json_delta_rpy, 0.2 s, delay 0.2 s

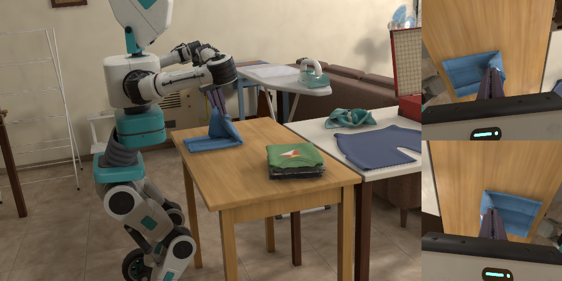R 381 -81 153, 23 11 -97, -97 1 -23, 4. L 382 57 153, 22 -11 -97, 97 -1 22, 3. Base. Camera -39 -1706 582, 20 93 -31, 97 -24 -9

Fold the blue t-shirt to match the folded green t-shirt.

{"right": {"position": {"x": -11.6, "y": 1.2, "z": -11.0}, "rotation": {"roll": 0.0, "pitch": 0.4, "yaw": 0.0}, "grip": 0.01}, "left": {"position": {"x": -11.8, "y": -0.4, "z": -9.7}, "rotation": {"roll": 0.4, "pitch": 0.3, "yaw": 0.0}}}
